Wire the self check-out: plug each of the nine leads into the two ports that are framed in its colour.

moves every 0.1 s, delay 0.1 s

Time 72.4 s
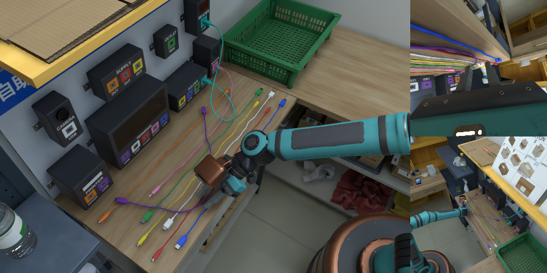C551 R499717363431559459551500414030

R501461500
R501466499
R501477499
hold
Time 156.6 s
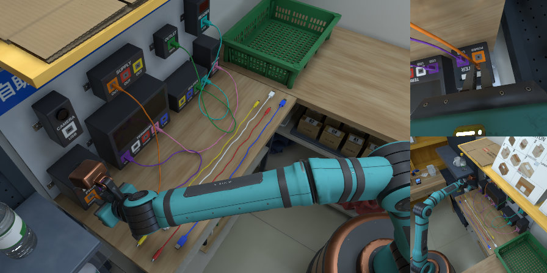C551 R427706359433558546444500417011

R492523508
R493515507
R493508507
R493503506
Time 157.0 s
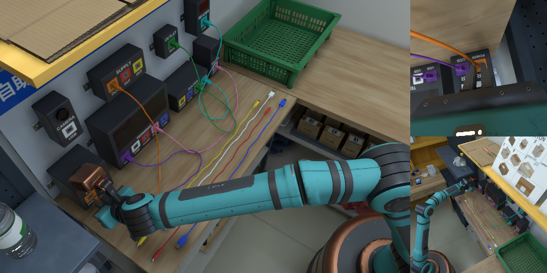C551 R424713361433558546444500417011

R494500505
R496498504
R497498503
R497498503
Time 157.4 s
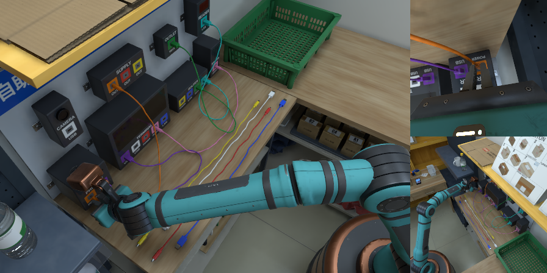C551 R422714363433559546444500417011

R497498503
hold
R499498503500500500500
hold
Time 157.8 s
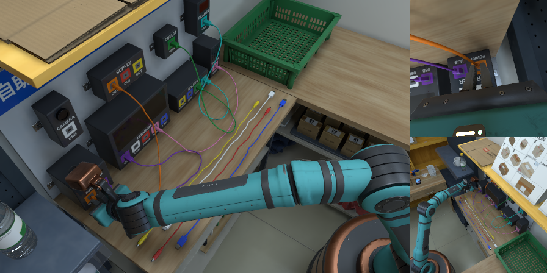C551 R421714363433559546444500417011

hold
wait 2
R498499503
R497499504
R495499505
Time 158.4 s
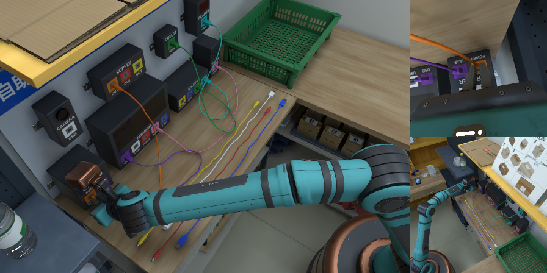C551 R421714363433559545444500417011

R494499506
R493499506
R494499506
R494499506
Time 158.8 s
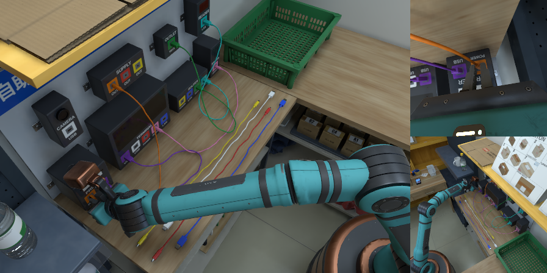C551 R420714364434560545444500417011

hold
hold
hold
hold
